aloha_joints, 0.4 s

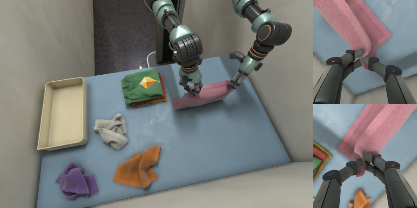R joints 44 -10 55 4 -89 -39, 669 -96 181, 17 22 -96, 68 68 27, 0, tips 0 -12 145, 12 5 148, -12 6 146. L joints 43 -10 58 3 -89 -38, 668 100 181, 19 -20 -96, -69 67 -27, 0, tips 0 4 145, 12 -9 147, -12 -10 146. Torso joints 801. Base. Camera 951 -309 760, -39 8 -92, 19 98 0
[0.749, -0.179, 1.004, 0.045, -1.547, -0.664, 0.00, 0.000, 0.004, 0.145, 0.012, -0.009, 0.147, -0.012, -0.010, 0.146, 0.774, -0.175, 0.959, 0.072, -1.545, -0.677, 0.00, 0.000, -0.012, 0.145, 0.012, 0.005, 0.148, -0.012, 0.006, 0.146, 0.801, 0.000, 0.000, 0.000]

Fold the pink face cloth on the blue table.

[0.792, -0.168, 0.827, 0.043, -1.325, -0.680, 0.00, 0.000, -0.025, 0.125, 0.012, 0.018, 0.133, -0.012, 0.012, 0.135, 0.788, -0.162, 0.827, 0.084, -1.309, -0.709, 0.00, 0.000, 0.018, 0.127, 0.012, -0.022, 0.132, -0.012, -0.015, 0.135, 0.801, 0.000, 0.000, 0.000]
